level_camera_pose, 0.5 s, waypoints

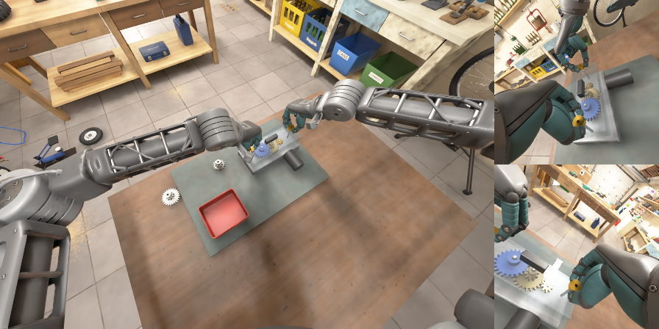R 160 487 391, 1 100 0, -53 1 85, 16, tips 15 31 124, 24 62 125, 7 63 124, -10 42 57. L 10 485 298, 0 100 -1, -58 0 -82, 15, tips 16 -31 123, 24 -62 125, 7 -62 125, -10 -42 57. Base. Head -8 64. Camera 596, 0 90 44, 100 0 0
R540622348501600500447501585016t500500500i500500500m500500500r500500500 L502621324500600499442500418015t500500500i500500500m500500500r500500500 B500500500 E500500

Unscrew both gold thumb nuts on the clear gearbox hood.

R540621348500600500405500532001t500510497i499494498m499494498r500501499 L503621325500600499507499400001t499492498i498505499m499504498r499498499
